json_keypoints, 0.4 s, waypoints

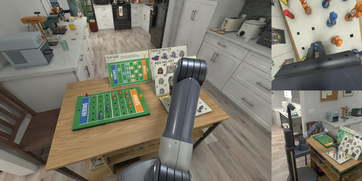R 515 -332 58, 3 -34 -94, -100 -7 -1, 14. Base. Head -14 44. Camera 21 132 726, 70 -18 -69, -25 -97 0
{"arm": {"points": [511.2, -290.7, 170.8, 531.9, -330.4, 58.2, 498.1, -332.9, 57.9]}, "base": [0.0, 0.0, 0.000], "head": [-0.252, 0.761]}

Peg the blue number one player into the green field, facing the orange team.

{"arm": {"points": [511.5, -281.9, 221.5, 526.1, -321.0, 108.5, 506.2, -323.2, 108.5]}}
